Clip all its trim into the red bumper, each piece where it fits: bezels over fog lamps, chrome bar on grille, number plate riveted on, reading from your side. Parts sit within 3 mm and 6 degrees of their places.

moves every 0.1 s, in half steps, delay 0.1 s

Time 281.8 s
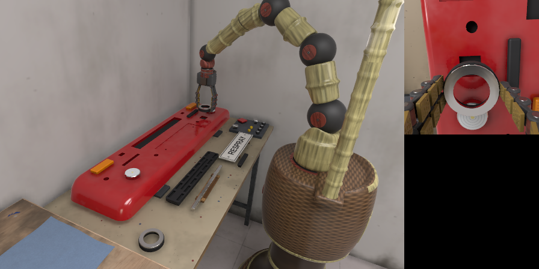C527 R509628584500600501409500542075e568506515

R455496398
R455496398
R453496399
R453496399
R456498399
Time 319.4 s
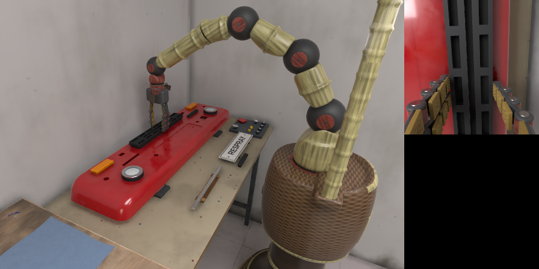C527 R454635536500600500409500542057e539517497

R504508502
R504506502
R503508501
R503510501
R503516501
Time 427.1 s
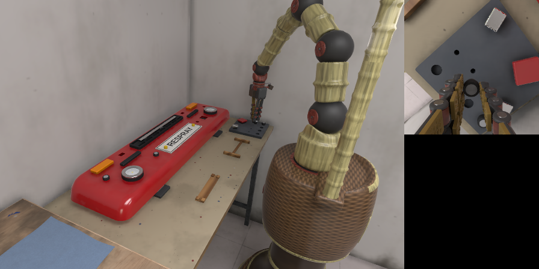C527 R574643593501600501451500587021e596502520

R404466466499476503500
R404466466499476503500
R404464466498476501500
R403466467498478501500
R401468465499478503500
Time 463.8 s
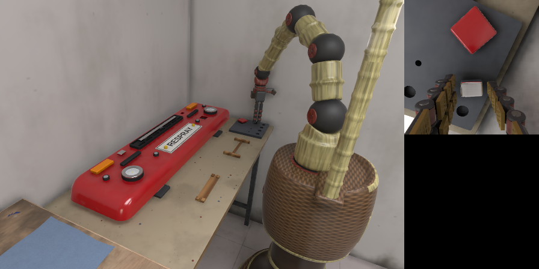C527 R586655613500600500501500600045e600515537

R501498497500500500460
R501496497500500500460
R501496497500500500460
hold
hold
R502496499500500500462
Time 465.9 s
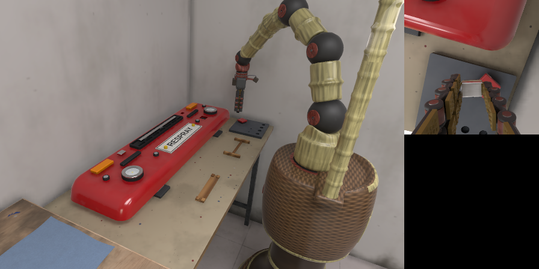C527 R555635608501600501513499599029e589507528

R402460480498512501500
R400466481498510501500
R398474482499510503500
R396484482501512502500
R396492479501512502500
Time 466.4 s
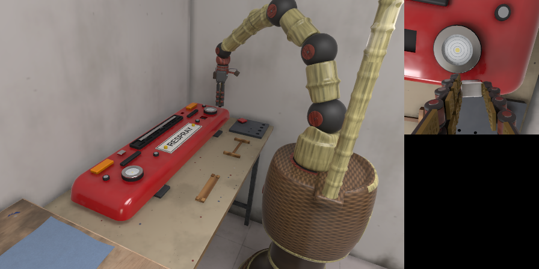C527 R528627603501600500524500597029e578507524

R395496477501512502500
R394498480499512503500
R394500480499512503500
R394502480501512502500
R396504479501510502500
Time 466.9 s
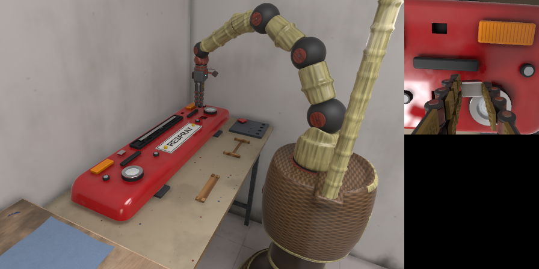C527 R497627598501600500536500593029e560516525

R404506480501510502500
R418510483501512502500
R446518488
R473526492
R492518496499500503500
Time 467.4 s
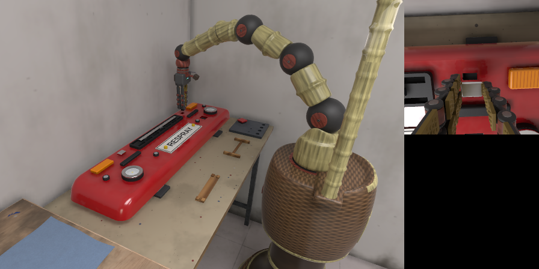C527 R478632595501600500542499591029e549526526

hold
hold
hold
hold
hold
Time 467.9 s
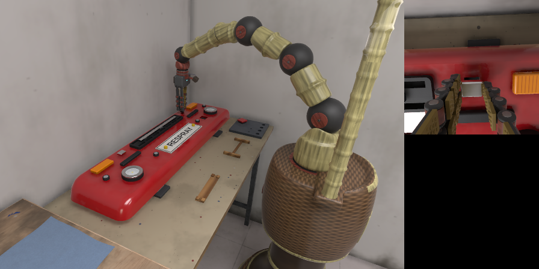C527 R478633594500600500542500591029e549526526

R502498499
R501500497
R502504496
R502506496502500499500
R502508496
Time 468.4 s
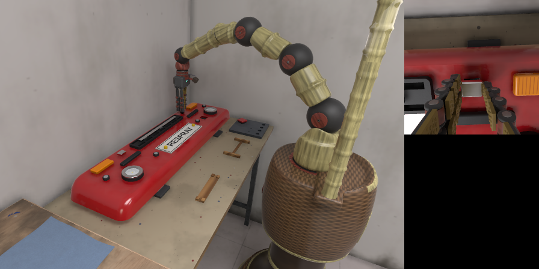C527 R478635595500600500542500591029e549527526

R501508497
R501508497
R501508497
R501508497
R502508496
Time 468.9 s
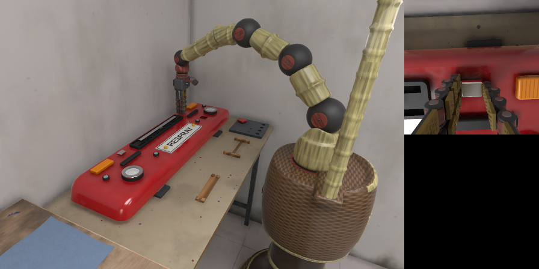C527 R478637595500600501542499591029e548528526

R502512496
R502516496
R502520496
R502526496
R502530496
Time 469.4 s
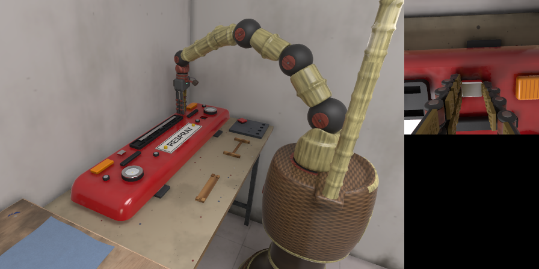C527 R478637595500600501542499591029e548528527

R501534497
R501538497
R500500500
hold
hold
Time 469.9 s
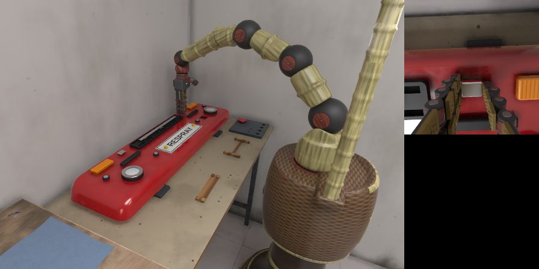C527 R478638595501600500542499591029e548529527

R501498497
hold
hold
R501494497
R501490497
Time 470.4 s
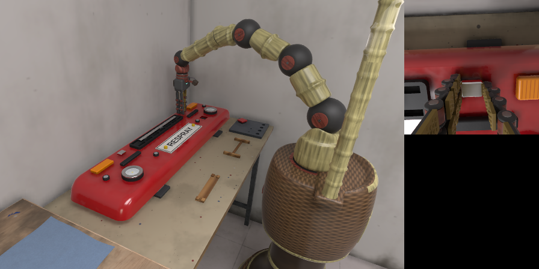C527 R478638595501600500542499591029e548528527

hold
hold
R502494496
hold
hold
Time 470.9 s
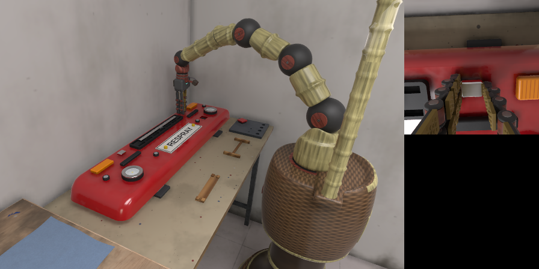C527 R478638595500600501542499591029e548528526

hold
R502496496
hold
hold
hold
R502496496500500500528
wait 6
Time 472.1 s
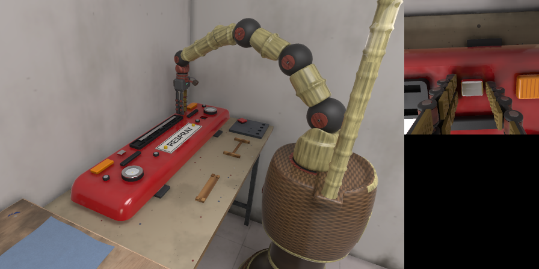C527 R478637594500600501542499591049e548528526

hold
hold
hold
R503490498
R507472500
R518456502
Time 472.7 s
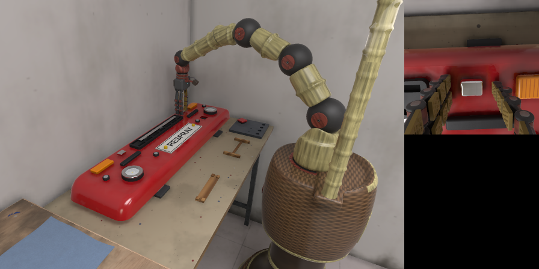C527 R478637595501600500542499591057e548528526

R552458508500506500500
R588472515500514500500
R608484521500516500500
R611490524500516500500
R611494524500516500500
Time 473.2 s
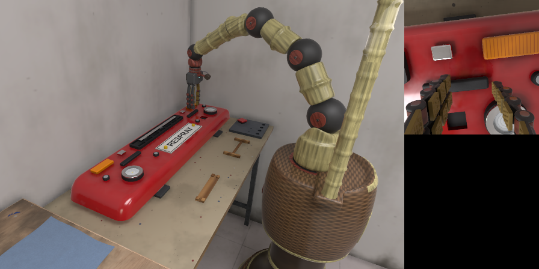C527 R497629599500600501550499586057e559518525

R611496521499516498500
R611496521499514498500
R614496522499514498500
R614498522502516499500
R612500523502516499500
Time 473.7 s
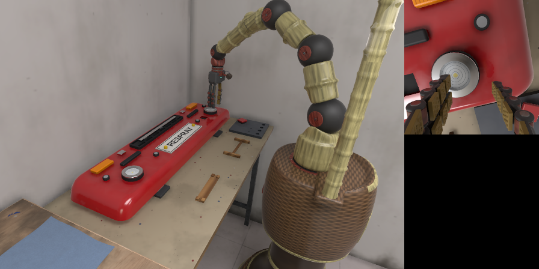C527 R530630606499600500563500578057e577509527

R611506521499516498500
R610516522499516498500
R604534521501516497500
R594548518502516499500
R577560513502514499500
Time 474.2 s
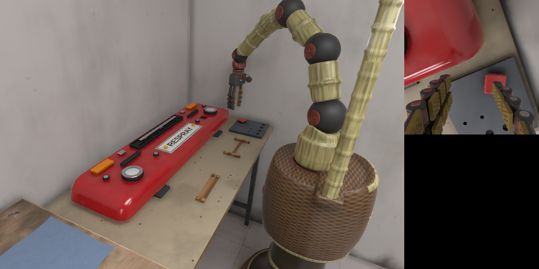C527 R558637613500600500574500567057e589509531

R557564509502514499500
R535558505502510499500
R520542501
R506518498502502499500
hold
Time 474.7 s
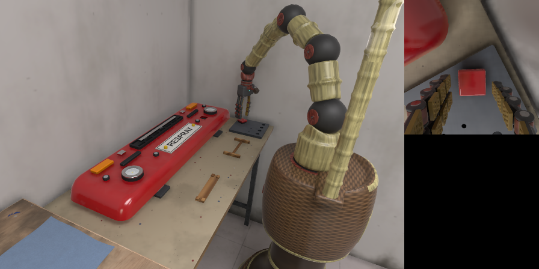C527 R567650615500600500579500562057e591515536

R499496496500500500500
hold
hold
R502504499
R502512499
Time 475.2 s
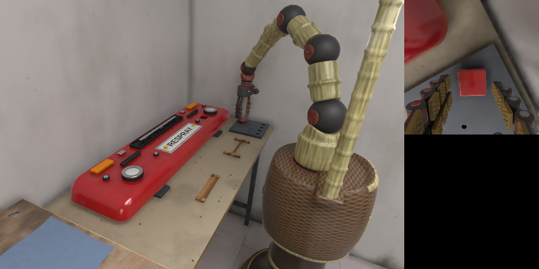C527 R567651615500600500579500562057e591515536

R502518496
R502516496
R501512497
R501508497
R501504497
